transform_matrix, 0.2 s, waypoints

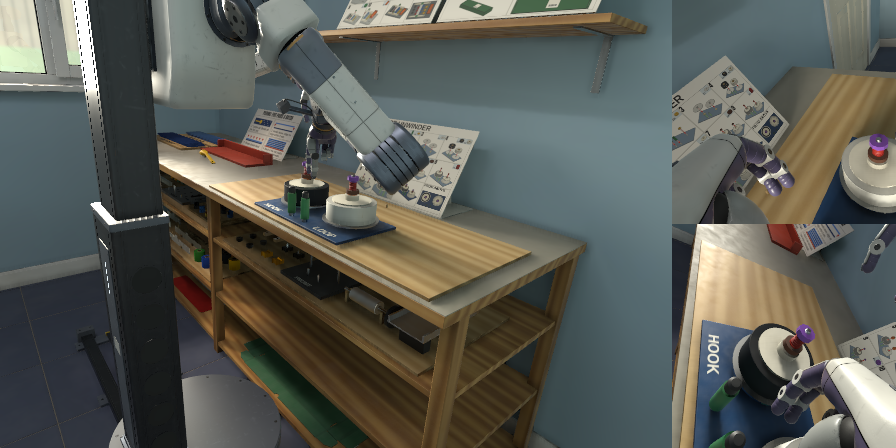R 342 -33 962, -2 2 -100, 54 84 0, 36, tips 15 22 124, 24 72 125, 7 73 125, -10 40 63, -22 40 56. L 460 110 1082, -19 -26 -95, -78 63 -2, 45, tips 15 -17 124, 23 -77 126, 7 -77 125, -10 -40 66, -21 -39 59. Base. Camera -333 -915 1208, 62 71 -33, 77 -64 5
right matrix: -0.839 0.544 -0.021 0.342 0.544 0.839 0.016 -0.033 0.026 0.002 -1.000 0.962; gripper: 0.036; thumb: 0.015 0.022 0.124; index: 0.024 0.072 0.125; middle: 0.007 0.073 0.125; ring: -0.010 0.040 0.063; little: -0.022 0.040 0.056
left matrix: -0.597 -0.780 -0.186 0.460 -0.735 0.625 -0.262 0.110 0.321 -0.020 -0.947 1.082; gripper: 0.045; thumb: 0.015 -0.017 0.124; index: 0.023 -0.077 0.126; middle: 0.007 -0.077 0.125; ring: -0.010 -0.040 0.066; little: -0.021 -0.039 0.059
base: 0.000 0.000 0.000

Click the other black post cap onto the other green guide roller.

right matrix: -0.772 0.629 -0.093 0.380 0.625 0.777 0.076 -0.052 0.120 0.000 -0.993 1.002; gripper: 0.045; thumb: 0.015 0.017 0.124; index: 0.024 0.076 0.125; middle: 0.006 0.077 0.125; ring: -0.010 0.040 0.064; little: -0.021 0.039 0.059
left matrix: -0.597 -0.780 -0.186 0.460 -0.735 0.625 -0.262 0.110 0.321 -0.019 -0.947 1.082; thumb: 0.016 -0.016 0.124; index: 0.023 -0.077 0.125
